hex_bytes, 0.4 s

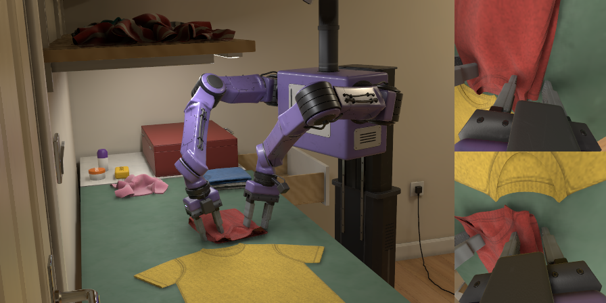R -67 595 1574, 22 97 10, -88 25 -40, 44. L 63 594 1634, -22 97 -10, 88 24 40, 50. Base. Camera 1398, -1 22 97, 100 4 0

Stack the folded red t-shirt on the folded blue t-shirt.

80080780D8008008008947FF80782180080080078C800800800
